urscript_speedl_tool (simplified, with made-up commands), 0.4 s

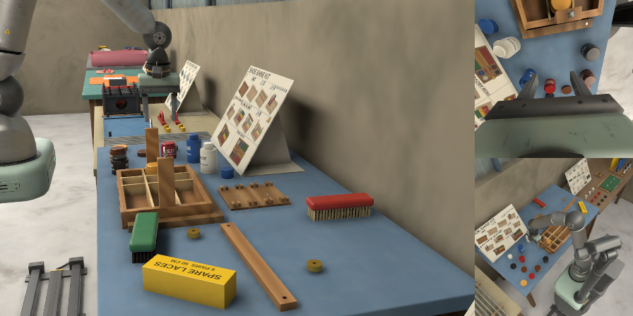R -218 281 1371, -2 100 9, -98 0 -20, 65. Base. Camera 441, 0 28 96, 100 0 0

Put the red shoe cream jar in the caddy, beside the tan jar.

speedl(in_tool([-0.187, -0.039, 0.116, 0.01, 0.15, 0.10]), a=5)
rq_move(105)
set_base([0.000, 0.000, 0.000])
